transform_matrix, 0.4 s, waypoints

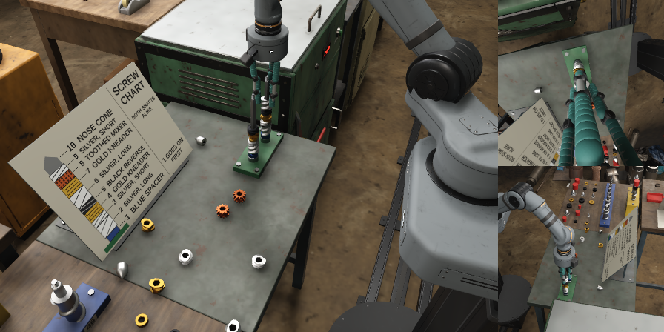R 521 -298 170, -1 0 -100, -91 -42 1, 31. Base. Camera 265 612 841, 23 -67 -70, -95 -32 -1
matrix: 0.422 -0.907 -0.008 0.521 -0.907 -0.422 0.003 -0.298 -0.006 0.006 -1.000 0.170; gripper: 0.031
base: 0.000 0.000 0.000

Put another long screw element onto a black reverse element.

matrix: 0.421 -0.907 -0.008 0.521 -0.907 -0.421 0.002 -0.299 -0.006 0.007 -1.000 0.170; gripper: 0.047
